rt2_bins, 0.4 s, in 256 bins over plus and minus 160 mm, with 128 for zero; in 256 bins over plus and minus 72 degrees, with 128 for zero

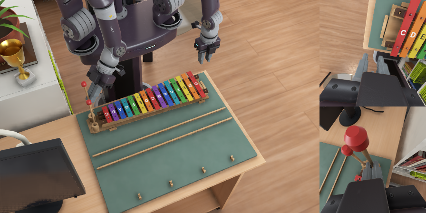R 289 -236 155, 29 -62 -72, -91 -42 0, 6. L 252 280 117, 0 0 -100, 0 -100 0, 25. Base. Camera 1063 -299 1189, -51 23 -83, 40 92 1

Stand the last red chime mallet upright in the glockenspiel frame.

0 128 127 119 128 128 128 255 128 128 128 128 128 128 188 128 128 128
